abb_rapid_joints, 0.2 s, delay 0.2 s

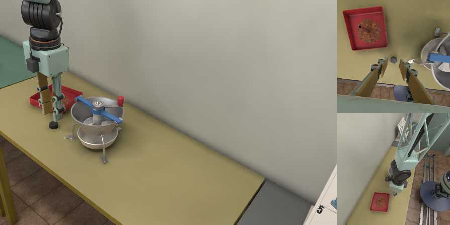R joints -30 48 120 -1 12 -149, 602 327 71, 1 0 -100, 0 -100 0, 46. Torso joints 166. Camera 71 -470 714, 71 44 -55, 59 -80 12
MoveAbsJ [-29.9,47.9,119.7,-1.3,12.1,-148.9], vmax, fine, tool0;
g_MoveTo 46.2;
Set_torso [166.3];

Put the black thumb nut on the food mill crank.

MoveAbsJ [-29.9,49.5,119.6,-1.4,10.5,-149.2], vmax, fine, tool0;
